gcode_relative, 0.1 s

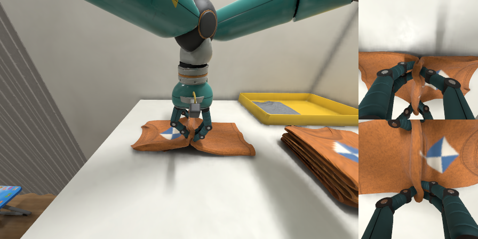R 545 -203 860, -6 6 -100, 41 91 3, 3, tips 0 -10 143, 12 10 145, -12 10 145. L 433 -151 860, 7 -5 -100, 41 91 -2, 3, tips 0 9 143, 12 -11 145, -12 -11 145. Base. Head -20 30. Camera 193 -31 1060, 81 -29 -50, -34 -94 0

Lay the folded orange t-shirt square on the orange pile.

T1 G91 G1 X-0.2 Y0.1 Z8.6 A0.0 B0.0 C0.0 S0.0
T1 M100 (thumb) 0.0 1.0 -0.7
T2 G91 G1 X-0.4 Y0.1 Z8.5 A0.0 B0.0 C0.0 S0.0
T2 M100 (thumb) 0.0 -1.0 -0.6
